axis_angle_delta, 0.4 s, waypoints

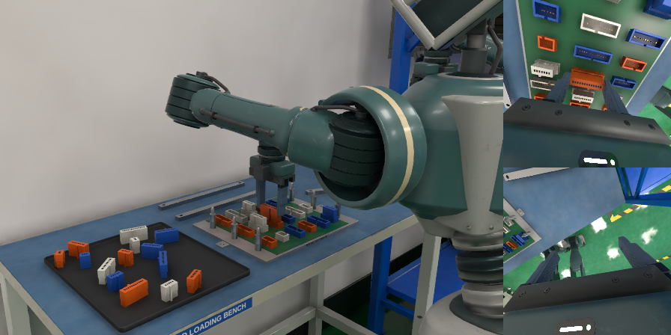R 363 -357 272, -1 0 -100, -13 -99 0, 110. L 456 87 55, 0 0 -100, -98 -18 0, 59. Base. Camera -439 720 483, 81 -52 -29, -54 -84 1

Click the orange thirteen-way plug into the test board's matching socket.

right position: 0.0 0.0 0.0
left position: 0.0 0.0 -1.8; gripper: 4.9
